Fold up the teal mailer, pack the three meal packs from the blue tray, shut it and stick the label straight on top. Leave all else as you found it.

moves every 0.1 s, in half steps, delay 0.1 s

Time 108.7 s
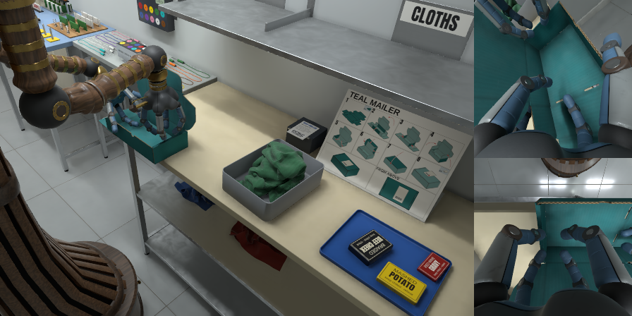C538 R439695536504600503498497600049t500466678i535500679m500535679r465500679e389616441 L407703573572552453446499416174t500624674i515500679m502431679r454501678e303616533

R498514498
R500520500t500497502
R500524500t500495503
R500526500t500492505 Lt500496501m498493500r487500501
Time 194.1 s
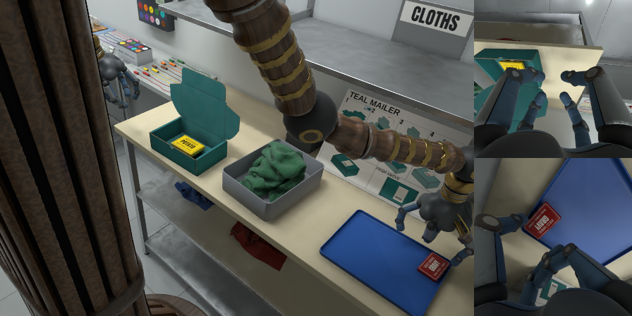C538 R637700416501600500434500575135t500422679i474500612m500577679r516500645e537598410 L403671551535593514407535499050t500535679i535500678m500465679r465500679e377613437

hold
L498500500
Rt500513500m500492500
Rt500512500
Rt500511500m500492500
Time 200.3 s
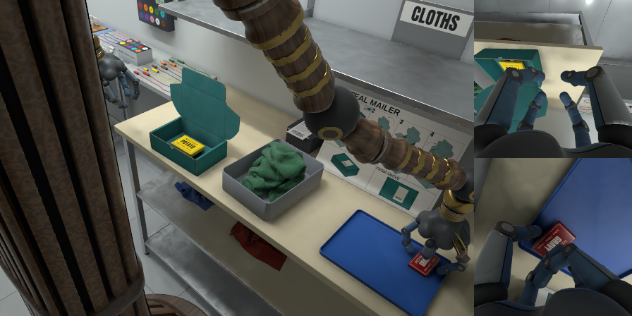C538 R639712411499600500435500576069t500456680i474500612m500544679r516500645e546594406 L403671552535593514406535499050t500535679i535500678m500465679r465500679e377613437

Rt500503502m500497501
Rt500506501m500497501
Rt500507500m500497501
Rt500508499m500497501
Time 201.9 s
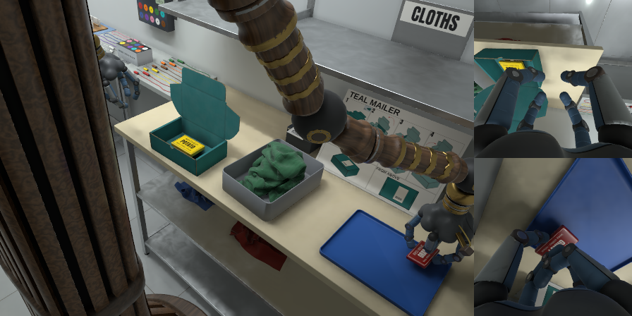C538 R637702411500600500435500576050t500476679i474500612m500546684r516500645e538598408 L403671552535593514406535499050t500535679i535500678m500465679r465500679e377613437

R422454512500498500500
R406460515e399546484
R402462518500498502500
R401468526
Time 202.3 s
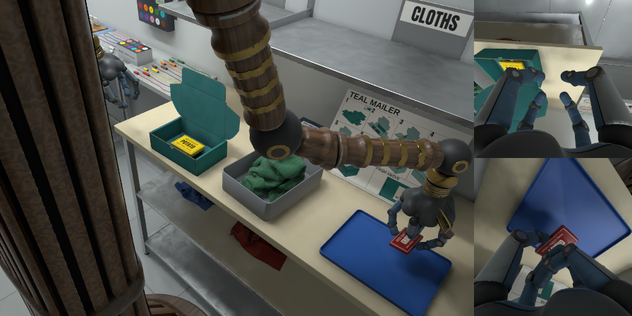C538 R618693415501600499434501575050t500476679i474500612m500546684r516500645e515609403 L403671552535593514407535498050t500535679i535500678m500465679r465500679e377612437

R402476537502498502500
R405484547502496502500
R408490553
R410494559502498504500
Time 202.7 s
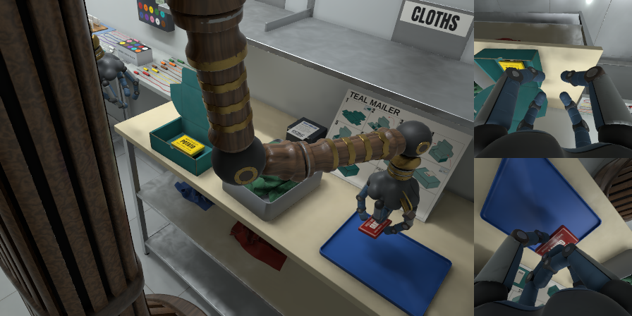C538 R595688427501600499432501573050t500476679i474500612m500546684r516500645e499614390 L403671552535593514407535499050t500535679i535500678m500465679r465500679e377613438

R410496559
R410494559502498502500
R410492559
R410482557502498502500
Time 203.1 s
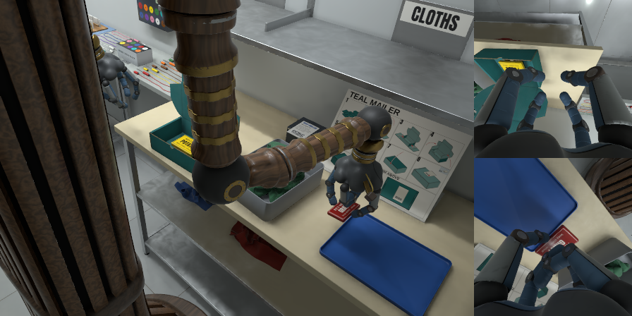C538 R576686440501600500431501573050t500476679i474500612m500546684r516500645e492615379 L403671552535593514407535499050t500535679i535500678m500465679r465500679e377613438

R412472556
R414468558
R414468558500498504500
R414476558
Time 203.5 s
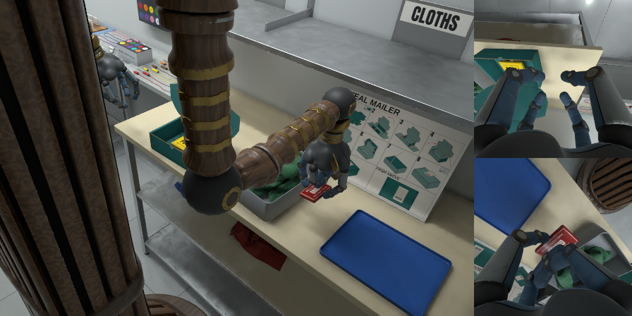C538 R557680453500600499430501572050t500476679i474500612m500546684r516500645e490615374 L403671552535593514407535499050t500535679i535500678m500465679r465500679e377613438

R414486558502498502500
R412494558502498502500
R410498557500498502500
R412498560500498500500
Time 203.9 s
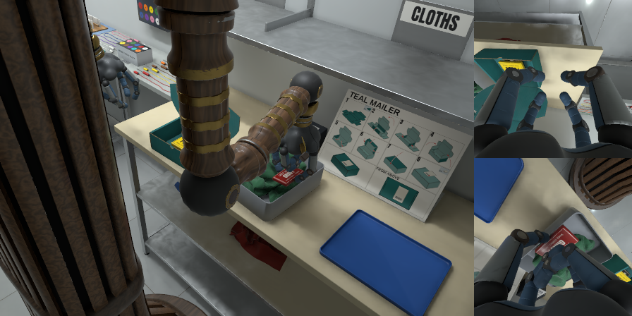C538 R540679464500600499429501571050t500476679i474500612m500546684r516500645e489616374 L403671552535593514407535498050t500535679i535500678m500465679r465500679e377613438

R412498560502496502500
R410498559
R412500558
R412500556500498500500
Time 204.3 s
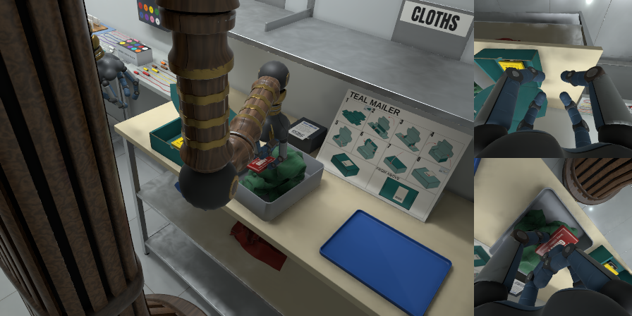C538 R519679479500600500428500569050t500476679i474500612m500546684r516500645e488616379 L403671552535593514407535498050t500535679i535500678m500465679r465500679e377613438

R412498558
R412498558502498502500
R412498558502498502500
R414506558
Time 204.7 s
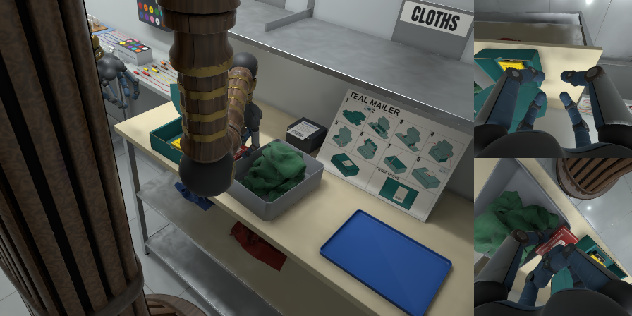C538 R502679491500600499427500569050t500476679i474500612m500546684r516500645e487615388 L403671552535593514407535498050t500535679i535500678m500465679r465500679e377613438

R418514560502496500500
R421522563
R423524563
R421516565502498502500e477486568
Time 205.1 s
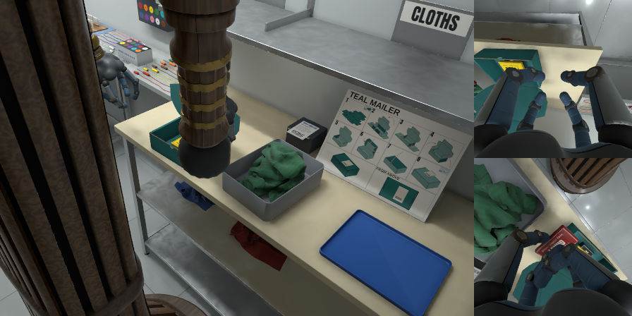C538 R484683505501600499426501567050t500476679i474500612m500546684r516500645e485613401 L403671552535593514407535498050t500535679i535500678m500465679r465500679e377613438

R421506567e471482571
R419500566502498502500
R425498567502498500500
R439504572502498500500
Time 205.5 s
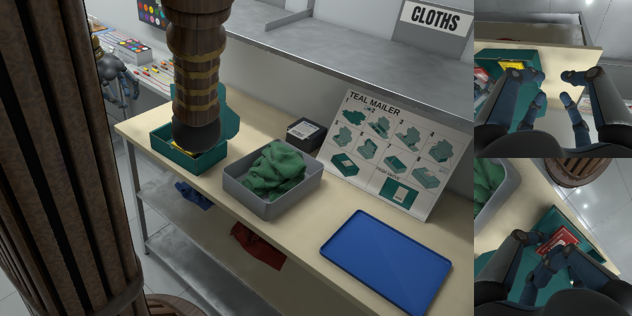C538 R467685521500600499425501566050t500476679i474500612m500546684r516500645e479608418 L403671552535593514407535498050t500535679i535500678m500465679r465500679e377613437

R455510574
R476510560
R490508541
R498504518
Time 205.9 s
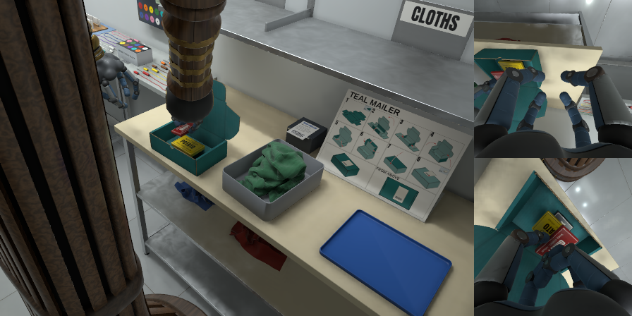C538 R460688535500600499425501566050t500476679i474500612m500546684r516500645e475601433 L403671552535593514407535498050t500535679i535500678m500465679r465500679e377613437

hold
hold
hold
hold
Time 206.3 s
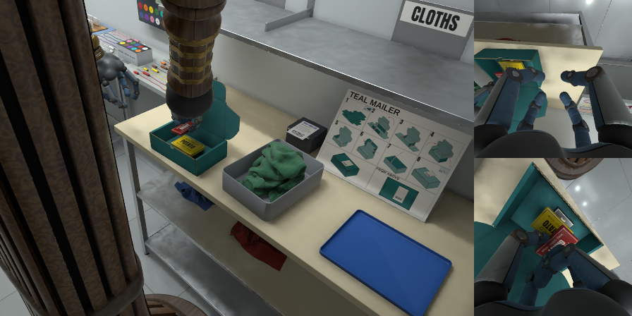C538 R460688535500600500425500566050t500476679i474500612m500546684r516500645e475601433 L403671552535593514407536499050t500535679i535500678m500465679r465500679e377612437

hold
R502498500
R504500498
hold
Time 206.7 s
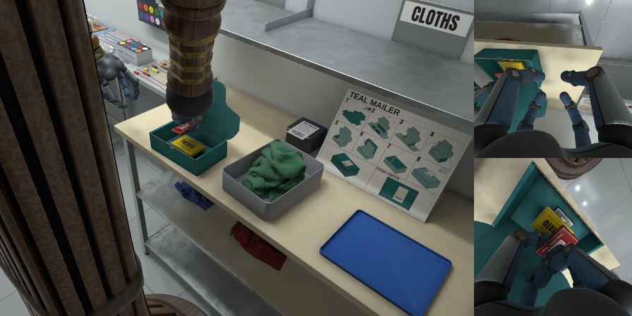C538 R460688535500600500425500566050t500476679i474500612m500546684r516500645e475601433 L403671552535593514407536498050t500535679i535500678m500465679r465500679e377613437

hold
hold
R500510496
R503524494
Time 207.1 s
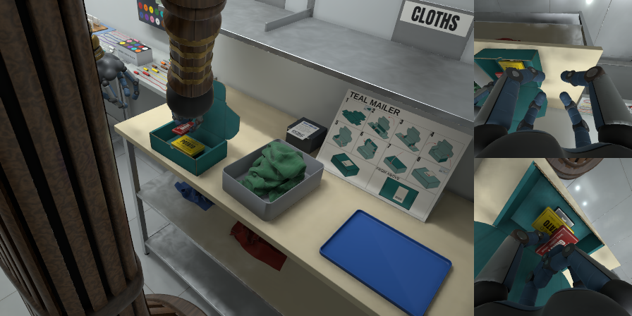C538 R460689535500600500425500566050t500476679i474500612m500546684r516500645e475601433 L403671552535593514407536499050t500535679i535500678m500465679r465500679e377613437

R507540493
R509548491
R507542491
R503530494
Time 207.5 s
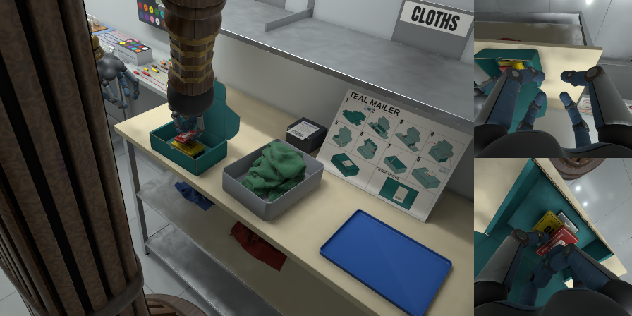C538 R462699534500600500425500566050t500476679i474500612m500546684r516500645e476600434 L403671552535593514407536498050t500535679i535500678m500465679r465500679e377613437

R500522496
R500516496
hold
hold
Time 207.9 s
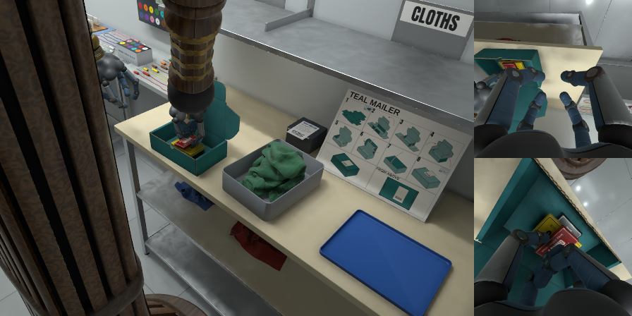C538 R462702534500600500425500566050t500476679i474500612m500546684r516500645e476600435 L403671552535593514407536498050t500535679i535500678m500465679r465500679e377612437

Rt500497500
Rt500494501
Rt500494501 L500498496
R500500498
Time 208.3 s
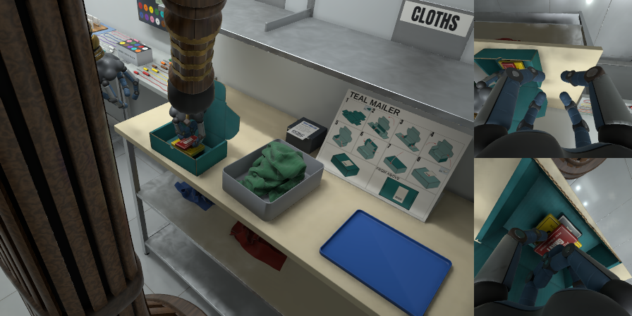C538 R462703534500600500425500566052t500468681i474500612m500540683r516500645e476600435 L403671552535593514407536498050t500535679i535500678m500465679r465500679e377613437

Rt500504498 L500496496
Rt500510496
hold
Rt500510497
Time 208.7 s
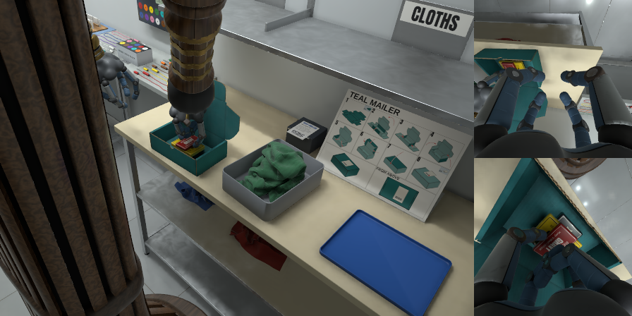C538 R462703534500600500425500566050t500471680i474500612m500541683r516500645e476600435 L403671552535593514407536498050t500535679i535500678m500465679r465500679e377612437

Rt500494500m500503499
Rt500494500m500503499
Rt500494500m500503499
Rt500494500m500503499
